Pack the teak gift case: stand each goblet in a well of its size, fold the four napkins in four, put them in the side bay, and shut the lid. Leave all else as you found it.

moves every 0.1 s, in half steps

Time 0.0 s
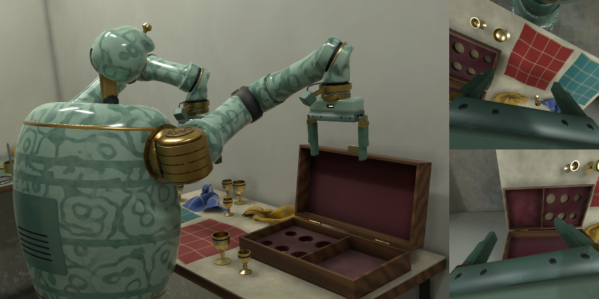C513 R556576546500600501426500567110e509548594 L477586609500600500426500567110e425522659

hold
B499499495
B497497482
R499500497 B495494465
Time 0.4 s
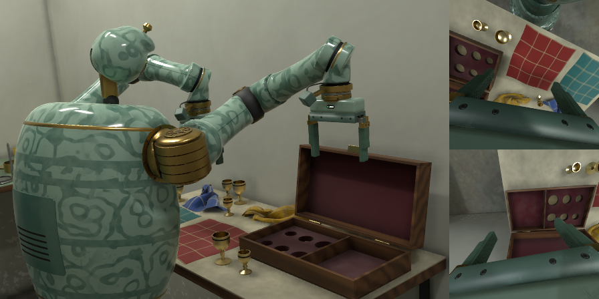C513 R556576541501600501428500570110e510548591 L478587607500600499428500570110e427522658

L500498496 B493491450
B491489439
B489488433
B489488432
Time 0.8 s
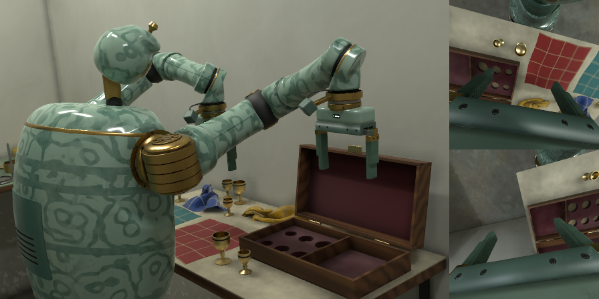C513 R553576508500600501442500581110e516548568 L488586587499600500442500582110e446522649

B490489437
B492490446
L499500502 B494492459
R499498502 B497496477
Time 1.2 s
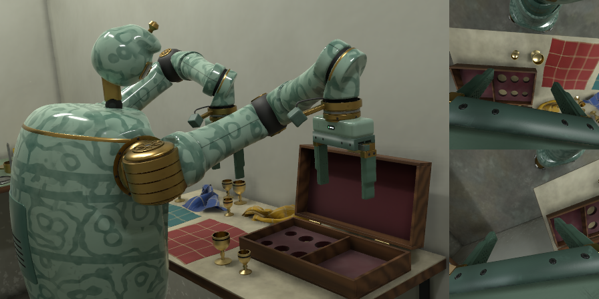C513 R546576483501600501454499589110e519548546 L494586571499600500455500589110e462522637

hold
hold
hold
hold
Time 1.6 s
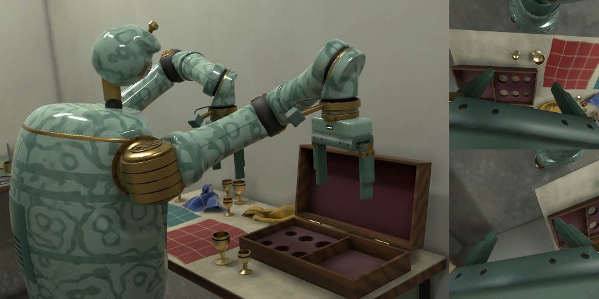C513 R546576483501600501455500589110e519548544 L494586571499600500455500589110e463522636

hold
hold
hold
L497500510
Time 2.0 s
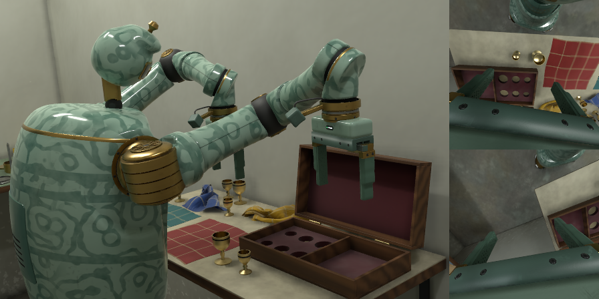C513 R546576483501600501455500589110e519548544 L494586571499600500455500589110e463522636

L495502522
L494504546501498498500
L490506567501496498495
L489508584501496498500
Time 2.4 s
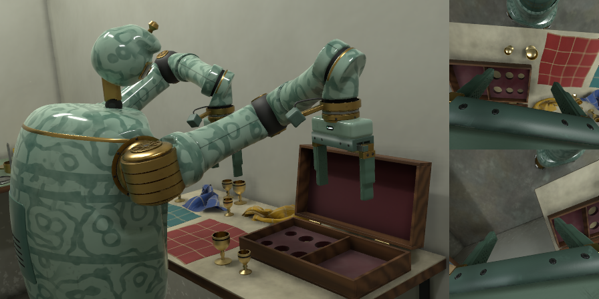C513 R546576483501600501455500589110e519548544 L492588582500600500453500588105e459524643

L488508595501496498493
L487508599503496499500
L487508599503494499500
L487508599e439530563
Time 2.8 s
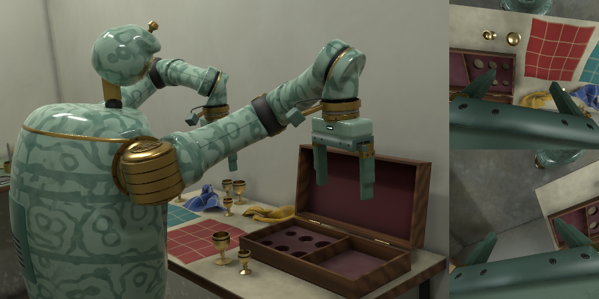C513 R546576483501600501455500589110e519548544 L490590603502600501450500587103e447528658

L486510598503496499496e437532558
L487510601503494499500e435534552
L487508599504494497497
L487508599
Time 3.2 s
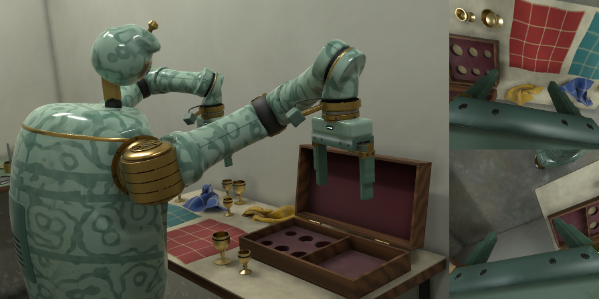C513 R546576483501600501455500589110e519548544 L487592624503600502448500585096e433535670

L487510599503496499500
L487510599503494499500
L487508599501494498496
L487508599502496496500
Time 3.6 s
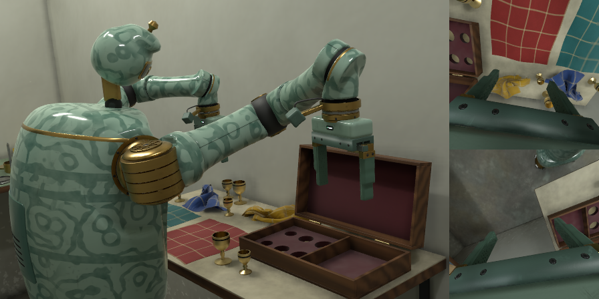C513 R546576483501600501455500589110e519548544 L484594645504600502445501583092e419542676

L489508600504496497500
L489508600503494499500
L487508599503496499495
L487510599504496497500
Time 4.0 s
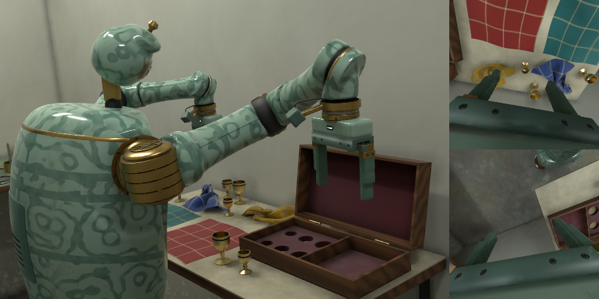C513 R546576483501600501455500589110e519548544 L482596666505600503442500582087e409548678

L488508597504496497500
L488508588503496499500
L490506576503496499500
L493504553501496498500
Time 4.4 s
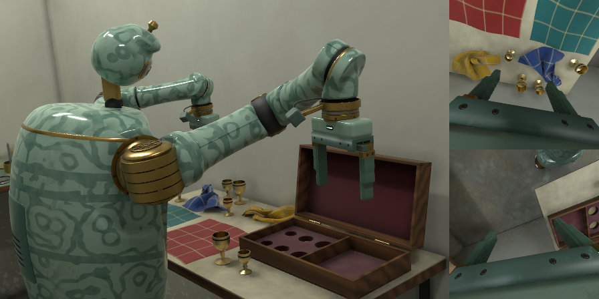C513 R546576483501600501455500589110e519548544 L480598684506600505440500580087e404551679

L496500534501498498497
L499500515
hold
hold
hold
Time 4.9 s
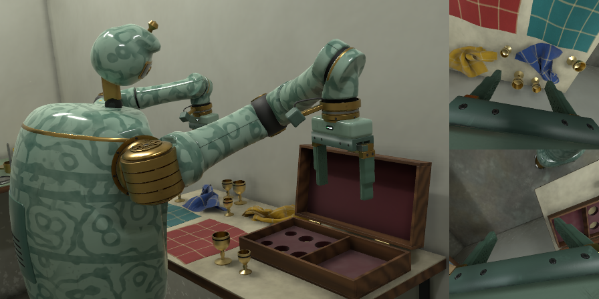C513 R546576483501600501455500589110e519548544 L479598687507600505440500580084e404552679

hold
hold
hold
L498498499
L499496497
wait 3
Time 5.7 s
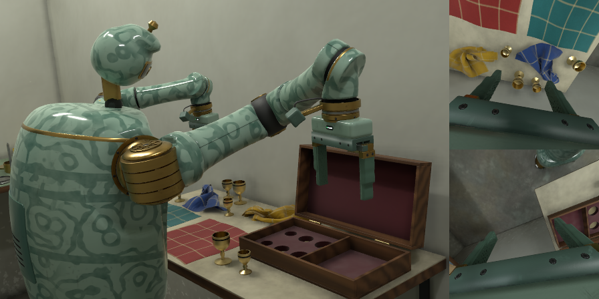C513 R546576483501600501455500589110e519548544 L479598687507600505440500580084e404552679

R498494495497502501500
R496490487494504499500
R495482475486508497500
R492474467479512498500
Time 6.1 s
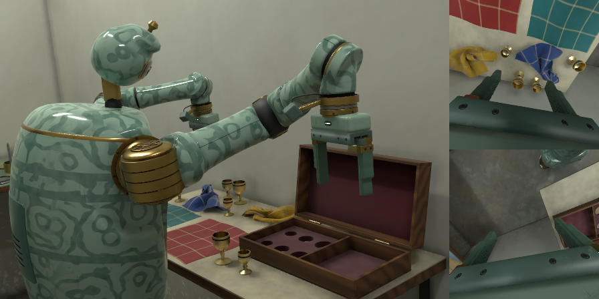C513 R545573479502600493459507591110e519549543 L479598687507600505440500580084e404552679

R493464465474516498500
R492460467470518498500
R492458471468516497500
R493456478468516497500
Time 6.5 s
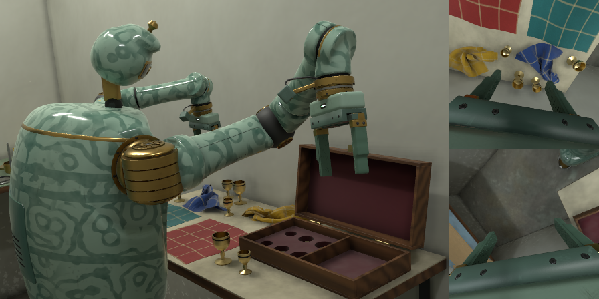C513 R544565473501596471470528591110e521554542 L479598687507600505440500580084e404552679

R495456484468514497500
R493456487466514496500
R492456494466512496500
R493456501466512496500
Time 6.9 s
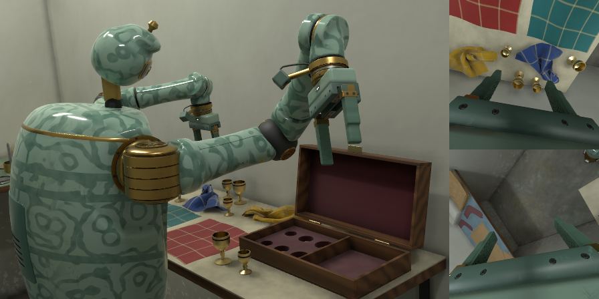C513 R542555471500586448480551584110e522561542 L479598687507600505440500580084e404552679

R495460506466512496500
R495462511466510496500
R494462515466510496500
R496462521466508496500
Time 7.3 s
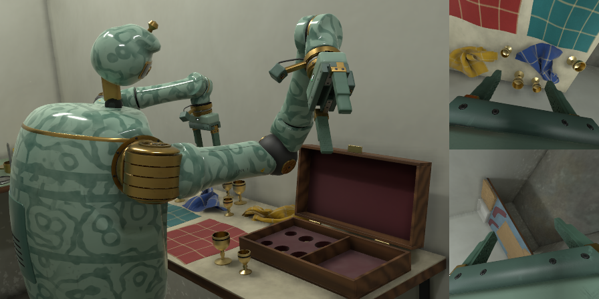C513 R542547474498570429488571570110e521570542 L479598687507600505440500580084e404552679

R496466525464508495500
R498470530465506493500
R498474535465506493500
R498476539465504493500
